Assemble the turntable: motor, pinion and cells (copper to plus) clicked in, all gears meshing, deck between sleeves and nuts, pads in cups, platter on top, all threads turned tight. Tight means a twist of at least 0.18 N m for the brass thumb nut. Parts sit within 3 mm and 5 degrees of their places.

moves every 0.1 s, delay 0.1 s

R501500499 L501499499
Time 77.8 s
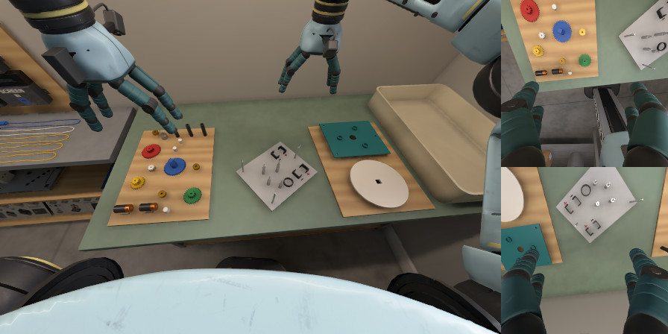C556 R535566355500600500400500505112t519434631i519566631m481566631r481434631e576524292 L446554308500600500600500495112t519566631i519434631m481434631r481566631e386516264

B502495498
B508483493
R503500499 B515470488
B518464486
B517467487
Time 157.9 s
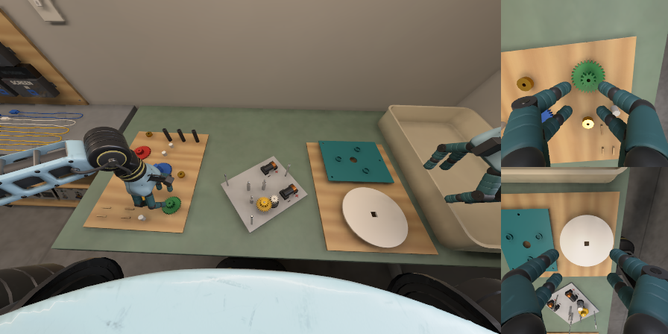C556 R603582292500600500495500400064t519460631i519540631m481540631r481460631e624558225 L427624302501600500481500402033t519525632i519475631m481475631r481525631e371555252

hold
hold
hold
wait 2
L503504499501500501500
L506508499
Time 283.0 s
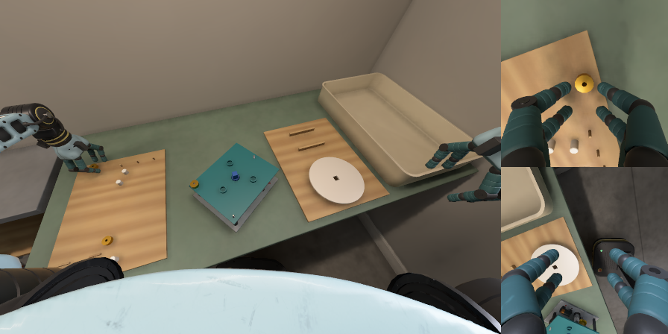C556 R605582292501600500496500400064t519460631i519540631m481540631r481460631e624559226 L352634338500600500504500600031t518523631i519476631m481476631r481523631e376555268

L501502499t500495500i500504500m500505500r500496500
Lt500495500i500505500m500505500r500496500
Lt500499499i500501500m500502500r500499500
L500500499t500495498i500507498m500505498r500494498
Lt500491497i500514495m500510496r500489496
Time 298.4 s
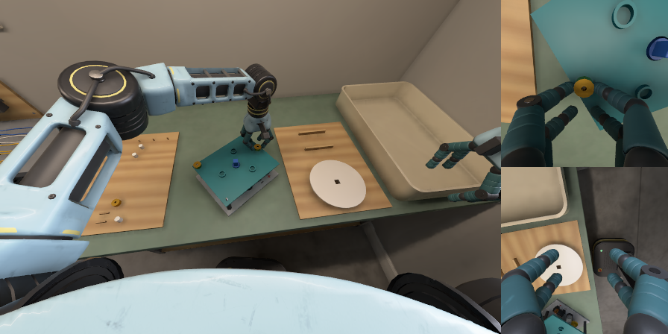C556 R605582292501600500496500400064t519460631i519540631m481540631r481460631e624559226 L502617350499600501403499475022t518518632i519480632m481483631r481516631e441546307

L500500499500504499500t500490496i500516494m500511495r500489495
L503499499500524499500t500489496i500516494m500509496r500491496
L507499499500548500500m500504498r500496498
L510499498500565500500m500503499r500497499
L510499495500572501500t500490497i500516494
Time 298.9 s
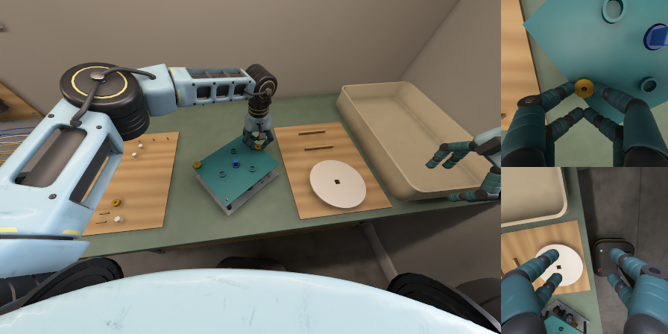C556 R605582292501600500496500400064t519460631i519540631m481540631r481460631e624559226 L504617350500600501400500499019t518517631i519482631m481492627r481506627e441547307

L509499493500574501500
L508499491500574500500
L506500489499574500500
L503500488499574500500e500501500
L500500487500574501500
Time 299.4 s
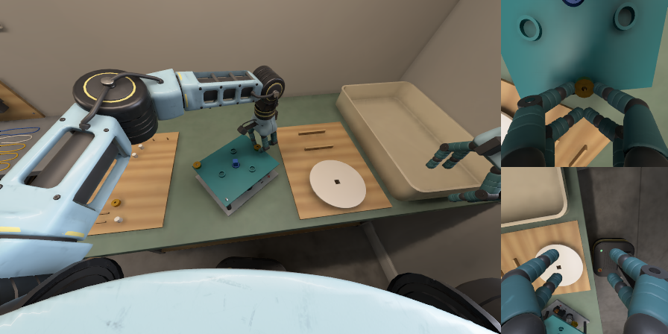C556 R605582292501600500496500400064t519460631i519540631m481540631r481460631e624559225 L508617347500600501452499588019t518517631i519482631m481492627r481506627e443549307

L498499487500574501500
L495499488500574500500
L493499489499574500500
L491499490499574500500
L489499492500574500500
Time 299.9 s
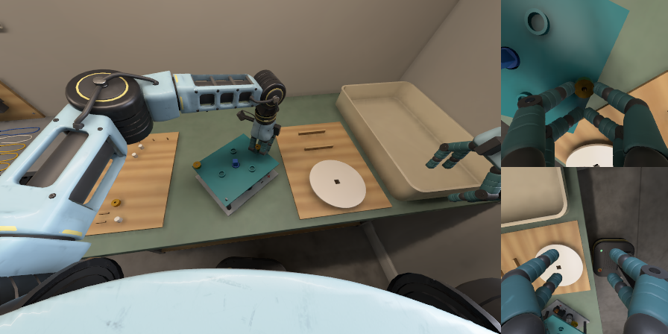C556 R605582292501600500496500400064t519460631i519540631m481540631r481460631e623559226 L507617343500600501557500582019t518517631i519482631m481492627r481506627e440549307

L488500494500574500500
L487499497500574500500
L487499500500574501500
L487499503500574501500
L488500505499574501500
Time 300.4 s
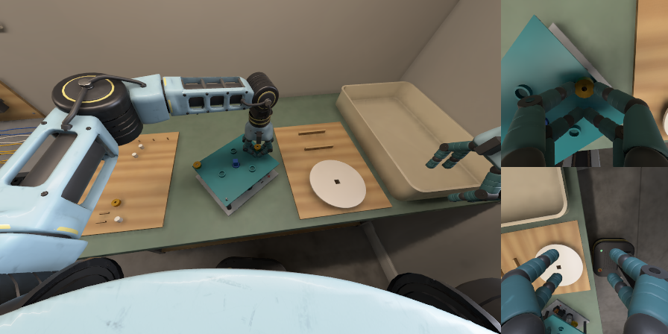C556 R605582292501600500496500400064t519460631i519540631m481540631r481460631e624559226 L503617341500600501599500485019t518517631i519482631m481492627r481506627e435550307

L489500507499574500500
L491499509500574500500
L494499510500574500500e501501500
L496499511500574500500e504500500
L499499511500574500500
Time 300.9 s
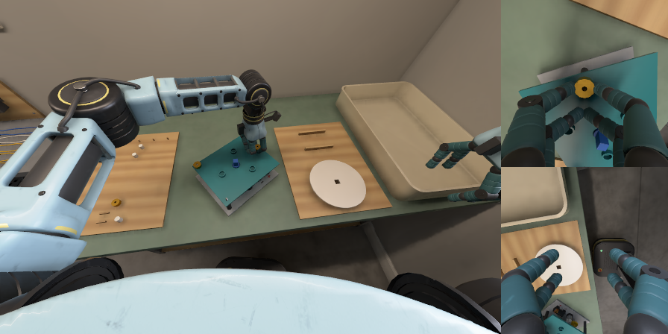C556 R605582292501600500496500400064t519460631i519540631m481540631r481460631e624559226 L499617344500600500531500405019t518517631i519482631m481492627r481506627e432551307

L502499511500574500500
L504499510500570500500t500492497i500512496m500502499
L503499506500550500500t500497499i500504499m500501500r500499500
Lt500501500i500499500m500499500r500501500
Lt500503500i500497500m500497500r500503500
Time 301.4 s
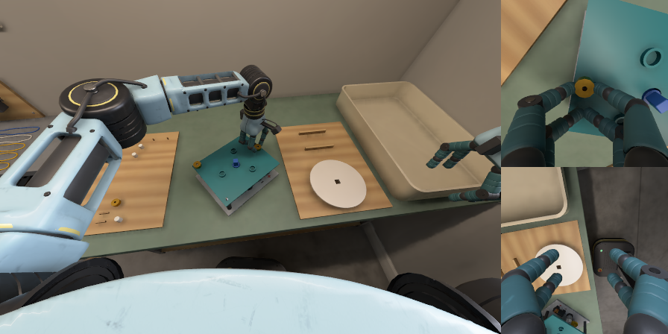C556 R605582292501600500496500400064t519460631i519540631m481540631r481460631e624559226 L500617348500600500435500424020t519518631i519482631m481492627r481506627e436552307

L499499499501502500500t500505500i500495500m500495500r500505500
Lt500506500i500494500m500490502r500512502
L499500499t500503500i500497500m500489503r500513503
Lm500491503r500511503
L499500499500496500500m500494502r500507502
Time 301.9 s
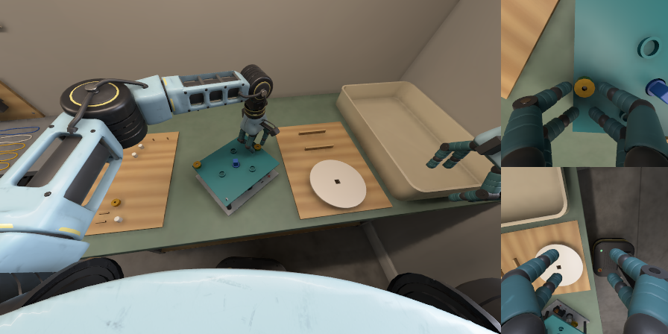C556 R605582292501600500496500400064t519460631i519540631m481540631r481460631e624559226 L500617349500600501429500430032t519524631i519476631m481483629r481516629e436552307

L497500496500475500500m500496501
L495500492500452500500
L494499489500435499500r500502501
L496499487500428499500
L499499487500426499500
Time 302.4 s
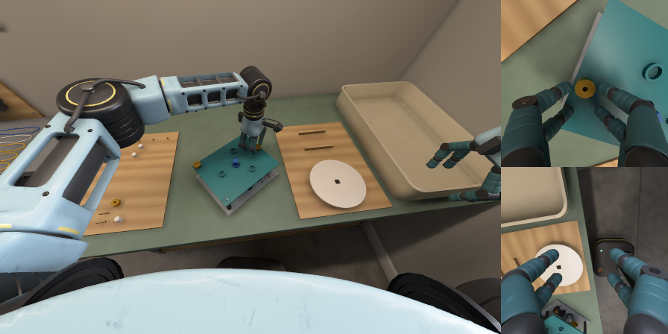C556 R605582292501600500496500400064t519460631i519540631m481540631r481460631e624559226 L499617347499600501466500406032t519524631i519476631m481477631r481523631e434552307

L501500488500426500500e500495500
L504500489500426500500
L506499490501426500500
L508499491501426500500
L509499493501426500500
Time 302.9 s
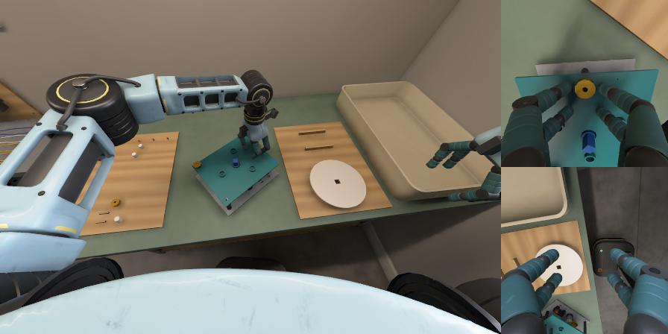C556 R605582292501600500496500400064t519460631i519540631m481540631r481460631e624559226 L500617342499600500569501428032t519524631i519476631m481477631r481524631e433550307

L510499496500426499500
L511500498500425499500
L511500501501425499500
L510500503501426500500
L508499506501426500500e516497500
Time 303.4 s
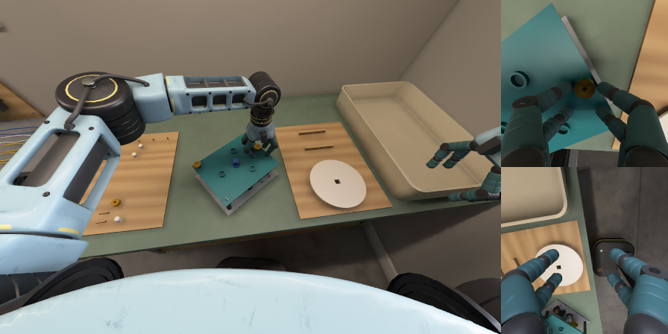C556 R605582292501600500496500400064t519460631i519540631m481540631r481460631e624559226 L505617341499600500595500530032t519524631i519476631m481477631r481524631e437550307

L507499508501426500500e515497499
L505499509501426499500e512496499
L502499510501426499500
L499499510500426499500
L496499511500426500500
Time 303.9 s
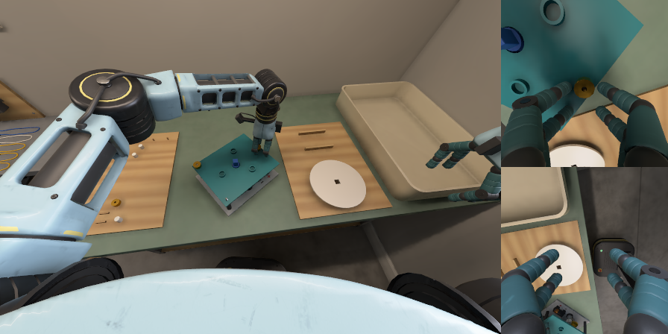C556 R605582292501600500496500400064t519460631i519540631m481540631r481460631e624559226 L508617344499600501516499599032t519524631i519476631m481477631r481524631e442548307

L495499510501426500500
L493499509501426500500
L491499507501426499500
L488500505501426499500t500495500i500506500m500504501r500494500
L487499502501426499500
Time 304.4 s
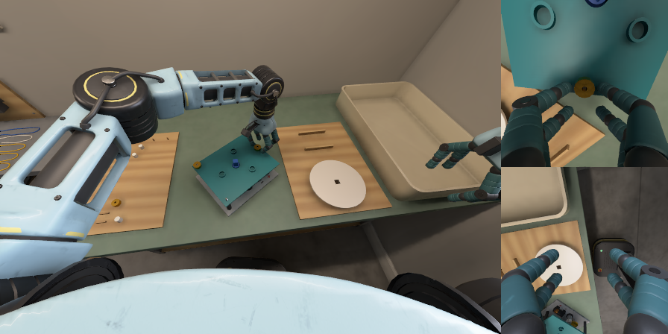C556 R605582292501600500496500400064t519460631i519540631m481540631r481460631e624559226 L506617349499600501419499558032t519524631i519476631m481477631r481524631e444548307

L488499500500430500500t500495500m500505500r500494500
L491499499500451500500t500499500i500502500m500502500r500498500
L495500499500474500500t500496499i500507498m500506498r500494498
Lt500493498i500513496m500511496r500489496
Lt500492497i500514495m500512496r500488496
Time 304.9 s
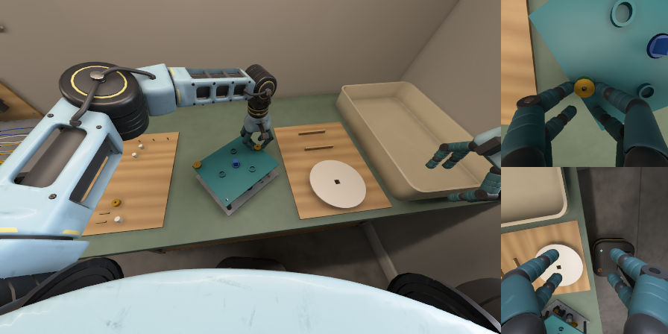C556 R605582292501600500496500400064t519460631i519540631m481540631r481460631e624559226 L502617350499600501403499476023t519519631i519480632m481482631r481517631e441546307

Lt500495498i500508497m500504498r500497498
L500499499500505500500t500497499i500506498m500498501r500502501
L503499499500525500500r500504501
L507499499500548500500i500507498
L509499497500565500500t500495499i500508498m500500501r500500501
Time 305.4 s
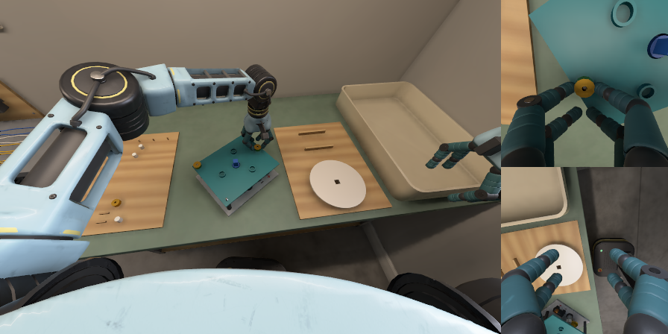C556 R605582292501600500496500400064t519460631i519540631m481540631r481460631e624559226 L503617350499600501402499483021t519518631i519481631m481489629r481511629e441546307

L510500496500572500500t500494498i500509497m500502499r500498499
L509500493499574500500t500493498i500510497m500504498r500496499
L508500491499574500500t500493498i500512496m500505498r500495498
L505500489500574500500t500492497i500514495m500505498r500495498
L503499488500574500500t500491497i500515495m500505498r500495498
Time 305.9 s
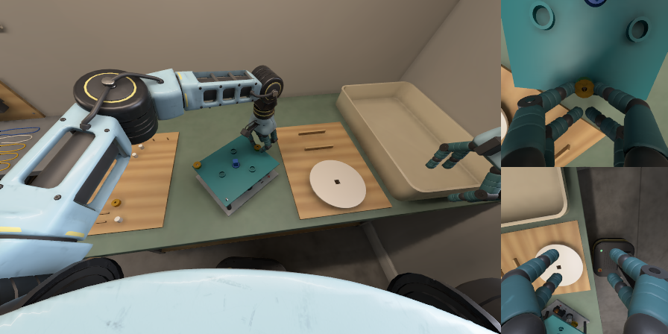C556 R605582292501600500496500400064t519460631i519540631m481540631r481460631e624559226 L507618348500600500434500575019t519517631i519482631m481491628r481508628e444549307

L501499487500574500500i500515494r500496498
L498499487500574501500
L495500488500574500500e494498501
L493500489500574500500
L491499490500574500500
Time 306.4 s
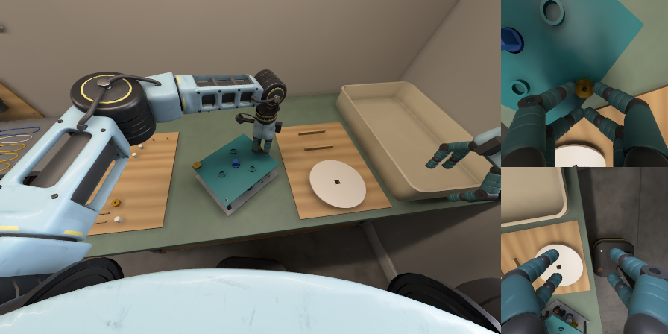C556 R605582292501600500496500400064t519460631i519540631m481540631r481460631e624559225 L508618343499600500538500592019t519517631i519482631m481493627r481506627e441549307

L489499492500574500500
L488499495499574501500
L487499497499574501500
L487499500500574501500
L487499502500574500500
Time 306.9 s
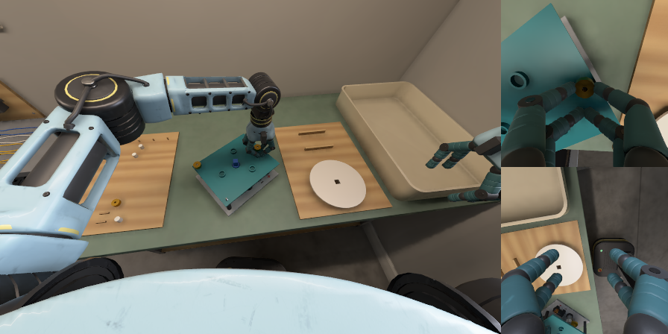C556 R605582292501600500496500400064t519460631i519540631m481540631r481460631e624559226 L504617341499600500600501507019t519518631i519483631m481493627r481506627e436549307

L488499505500574500500
L490500507499574500500
L492500509499574500500
L494499510500574500500
L496499511500574500500
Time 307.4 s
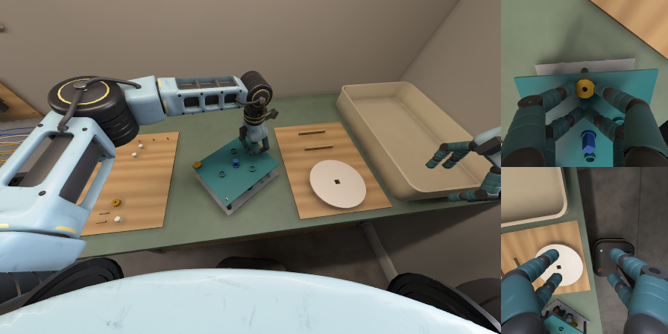C556 R605582292501600500496500400064t519460631i519540631m481540631r481460631e624559226 L500618343500600500551500414019t519518631i519483631m481493627r481506627e433551307

L499499511500574500500
L502499511500574500500
L503499509500570500500t500493498i500511497m500503499
L503499506500550500500t500498499i500504499m500501500r500499500
L501499502501527500500t500501500i500499500m500499500r500501500
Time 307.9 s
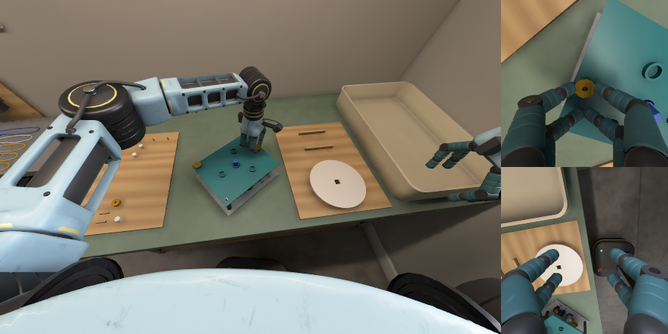C556 R605582292501600500496500400064t519460631i519540631m481540631r481460631e624559226 L500618348500600500447500415019t519518631i519483631m481493627r481506627e435553307

Lt500503500i500497500m500497500r500503500
L499499499t500505500i500495500m500495500r500505500
L499499499500500500500t500506500i500494500m500489502r500511502
Lt500503500i500497500m500488503r500512503
Lm500490503r500511503
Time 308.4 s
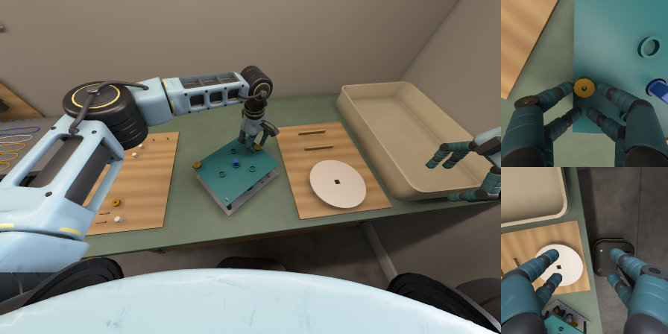C556 R605582292501600500496500400064t519460631i519540631m481540631r481460631e624559226 L500617349500600501429500430030t519523631i519477631m481488628r481512628e436553307

L499500499500496500500
L497500496500475500500m500496501r500504501
L495500492500452500500e494495499
L494500489501434500500
L496499488501428500500r500501500
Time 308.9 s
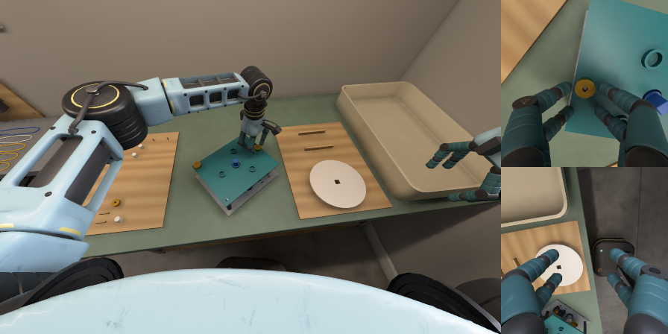C556 R605582292501600500496500400064t519460631i519540631m481540631r481460631e624559226 L500618348499600500448500415032t519524631i519476631m481477631r481522631e435553307

L499500487501426499500
L501499488500426499500
L504500488500426499500
L506499489500426499500
L508500491500426500500
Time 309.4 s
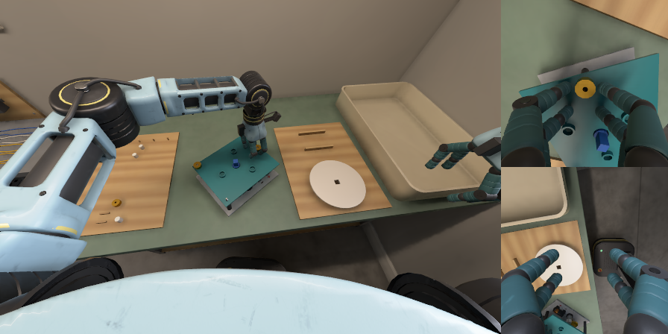C556 R605582292501600500496500400064t519460631i519540631m481540631r481460631e624560225 L500618343499600501552501414032t519524631i519476631m481477631r481523631e433551307

L509499493500426500500e509496500
L510499496500426500500e512494500
L510499499501426500500
L511499502501426500500
L510500504501426500500
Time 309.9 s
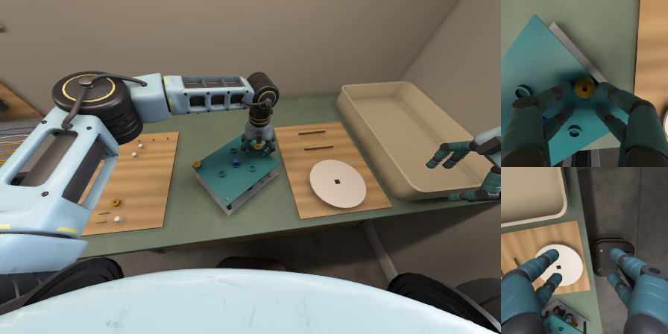C556 R605582292501600500496500400064t519460631i519540631m481540631r481460631e624559226 L504617341499600500600501508032t519524631i519476631m481477631r481523631e436549307

L509500506501426499500
L507500507501426499500
L504499509501426499500
L502499510501426500500
L499499510500426500500
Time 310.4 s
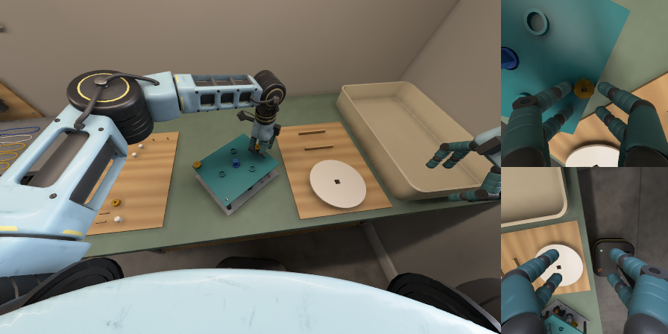C556 R605582292501600500496500400064t519460631i519540631m481540631r481460631e624559226 L508618344500600501538500593032t519524631i519476631m481477631r481523631e441549307

L497499510500426500500
L494499510501426499500
L493499509501426500500
L490499507501426500500
L489500505500426499500t500496500i500505500m500505500r500496500
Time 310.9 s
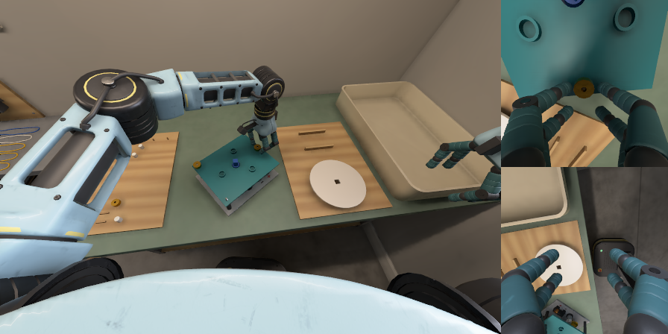C556 R605582292501600500496500400064t519460631i519540631m481540631r481460631e624559226 L507617348499600501434499575032t519524631i519476631m481477631r481523631e443548307

L488500502501426499500
L488499500501430499500t500496500i500505500m500505500r500496500e495492501
L491499499500450500500t500496500i500505500m500505500r500496500
L495499499500474500500t500496500r500496500
Lt500499500i500504499m500502499r500498500
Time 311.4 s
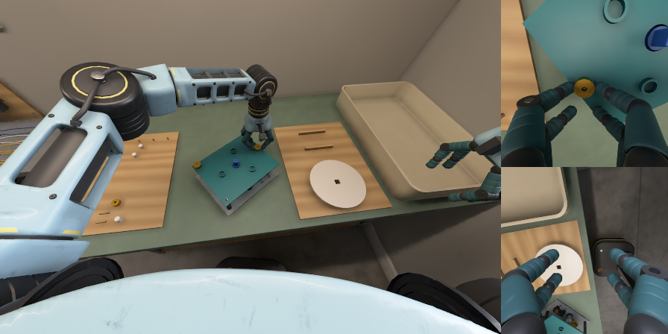C556 R605582292501600500496500400064t519460631i519540631m481540631r481460631e624559226 L503617350499600501402500482023t519519631i519480632m481482631r481519631e441546307

Lt500496498i500509497m500507497r500494498
Lt500492497i500514495m500511496r500489496
L499500499500504500500t500491496i500515494m500512495r500488495
L502499499500524500500t500490497i500516494m500509496r500491496
L506499499500548500500m500505498r500495498
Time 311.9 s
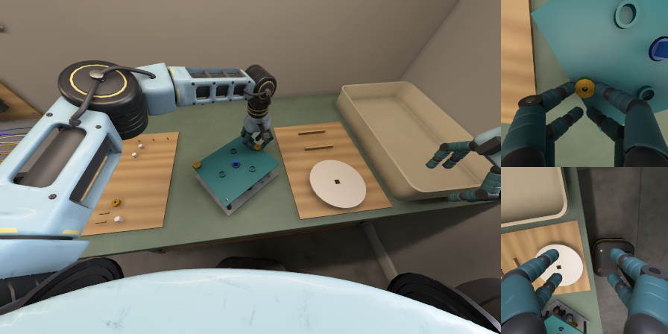C556 R605582292501600500496500400064t519460631i519540631m481540631r481460631e624559226 L502618350499600501403500476020t519518630i519482631m481493628r481508628e441546307

L509499498500565500500
L510499496500572500500
L509499493500574501500
L508499491500574501500
L505500489499574500500
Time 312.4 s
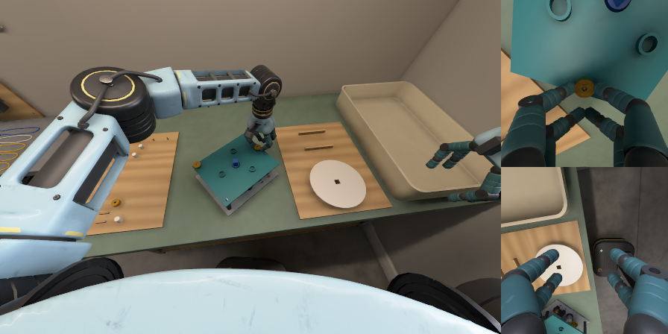C556 R605582292501600500496500400064t519460631i519540631m481540631r481460631e624559226 L506618349500600501419499559019t519518630i519482631m481494627r481507627e443548307

L503500488499574500500
L500499487499574500500
L498499487500575500500
L495499488500574500500
L493499489500574500500
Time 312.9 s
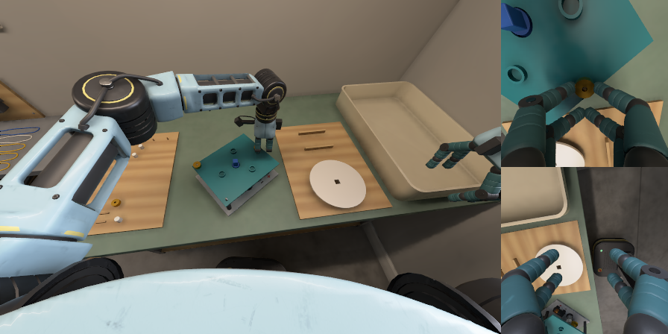C556 R605582292501600500496500400064t519460631i519540631m481540631r481460631e623559226 L508618344499600500517500599019t519518630i519482631m481494627r481507627e442549307

L491499490500574500500
L489499492500574500500
L488499495500574501500
L487499497500574501500e491499500
L487499500500574501500e492500500
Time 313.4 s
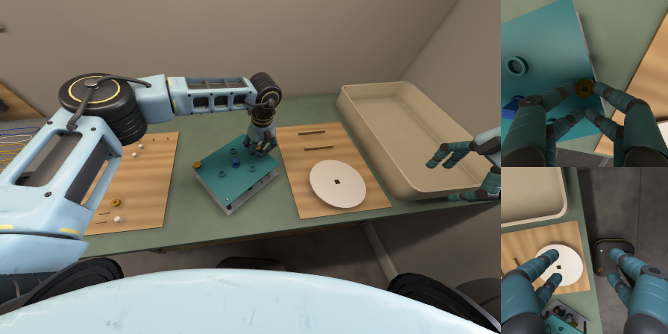C556 R605582292501600500496500400064t519460631i519540631m481540631r481460631e624559226 L505618341500600501596500529019t519518631i519483631m481494627r481507627e436550307

L487499502499574500500e492501500
L488499505499574500500e494502500
L490499507499574500500
L492499509500574500500
L494499510500574500500
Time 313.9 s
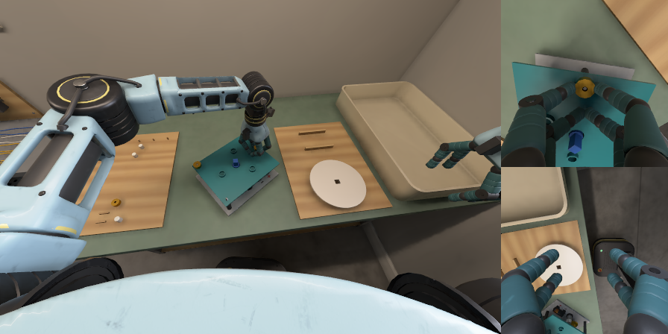C556 R605582292501600500496500400064t519460631i519540631m481540631r481460631e624559226 L500617342499600500569501427019t519518631i519483631m481494627r481507627e433550307

L496499511500574500500
L499499511500574500500
L502499510500574500500
L504499509500570500500t500493498i500512496m500503499r500497499
L503499506500550500500t500498500i500504499m500501500r500499500
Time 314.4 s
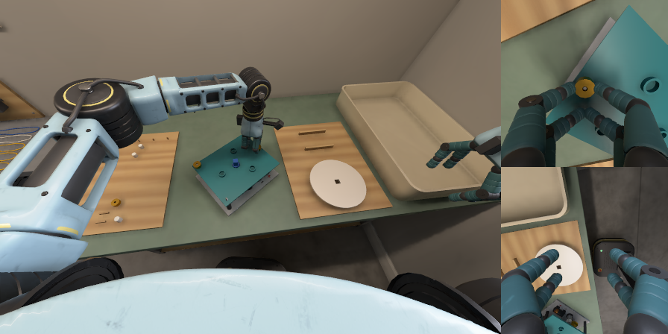C556 R605581292501600500496500400064t519460631i519540631m481540631r481460631e624559226 L499617347500600500466500406019t519518631i519483631m481494627r481507627e434552307

L501499502500527500500t500501500i500499500m500499500r500501500
Lt500503500i500497500m500497500r500503500
L499499499t500505500i500495500m500495500r500505500
Lt500505500i500495499m500488502r500510502
Lt499502500m500488503r500511503
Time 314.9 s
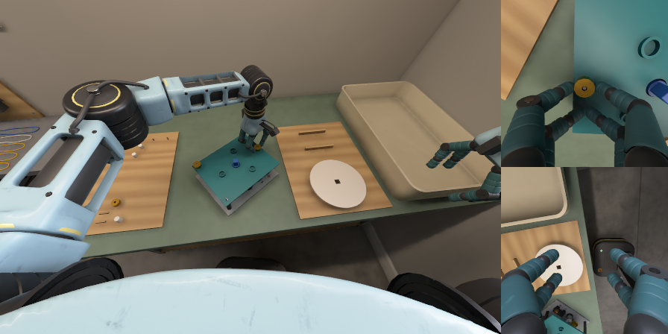C556 R605582292501600500496500400064t519460631i519540631m481540631r481460631e624559226 L500617349499600500429500430026t519521631i519479631m481491627r481510628e436553307

Li500499500m500489503r500510503
L499499498501496500500m500493502
L497500496501475500500r500504501
L495500492501452500500
L494500489500434500500m500498500e492495499
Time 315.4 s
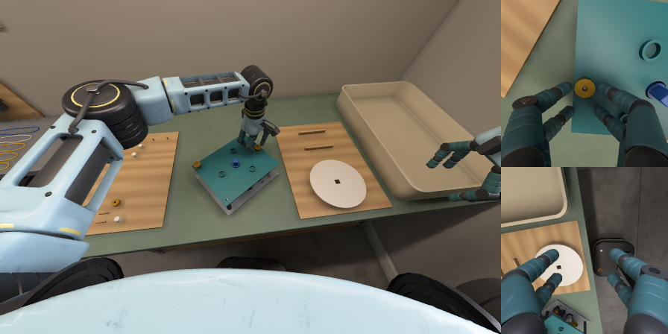C556 R605582292501600500496500400064t519460631i519540631m481540631r481460631e624559226 L500617348499600501435500424031t518523631i519476631m481478631r481522631e436553307

L496499488500428499500r500501500
L498499488500426499500m500499500
L501499488501426499500
L504500488500426500500
L506500489500426500500
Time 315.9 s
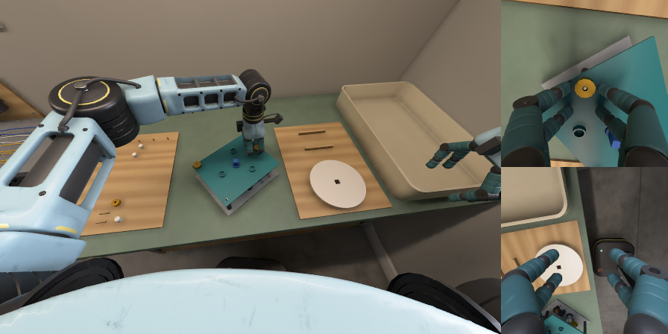C556 R605582292501600500496500400064t519460631i519540631m481540631r481460631e624559226 L499617344500600501532501405031t518523631i519477631m481476631r481523631e433551307

L508500491500426500500
L509499494501426500500
L510499496501426500500e511495500
L511500499501426499500
L511500501501426499500
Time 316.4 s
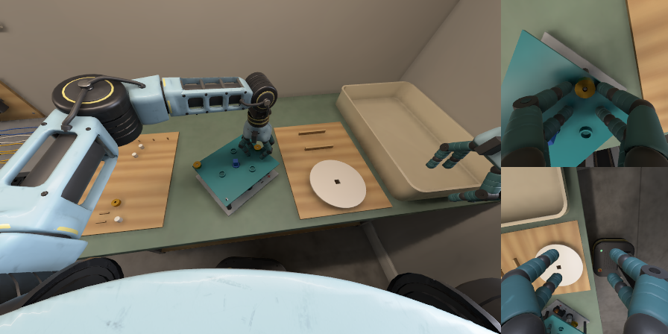C556 R605582292501600500496500400064t519460631i519540631m481540631r481460631e624559226 L503618341499600501599501486031t518523631i519477631m481476631r481523631e435550307

L510499503501426499500
L508499506500426500500
L507499508500426500500
L505500509501426499500
L502500510501426499500
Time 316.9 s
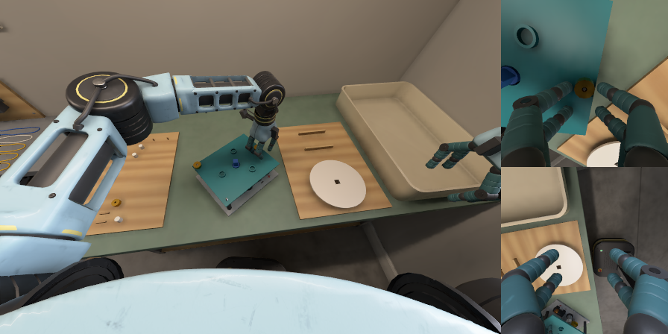C556 R605582292501600500496500400064t519460631i519540631m481540631r481460631e624559226 L507618343499600500557501582031t518523631i519477631m481476631r481523631e441550307

L499499510501426499500
L497499510500426500500
L495499510500426500500
L493499509501426500500
L490499507501426500500e500494500
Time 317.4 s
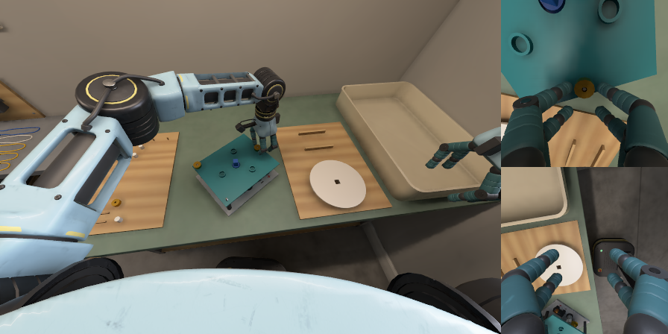C556 R605582292501600500496500400064t519460631i519540631m481540631r481460631e624559226 L508618347499600500452500588031t518523631i519477631m481476631r481523631e444549307

L488499505501426500500t500495500i500505500m500505500r500496500
L488499502501426499500
L488499500501430499500t500495500i500506500r500496500
L491500499500450500500t500496500i500505500m500505500r500496500
L495500499500474500500t500499500i500503499m500502500r500499500
